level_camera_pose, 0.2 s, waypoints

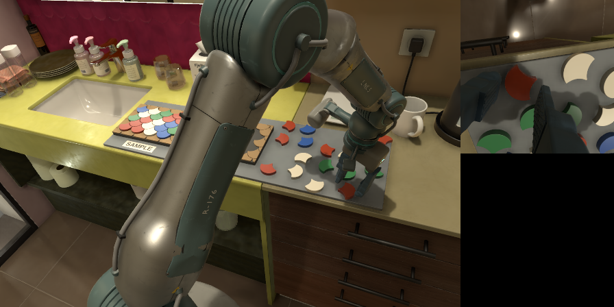R 207 632 576, -13 98 14, -66 -19 72, 43. Base. Camera 1500, -8 67 74, 99 12 0
R552658394487598514434481572043 B500500500

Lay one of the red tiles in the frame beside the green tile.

R552658394488598514434481572043
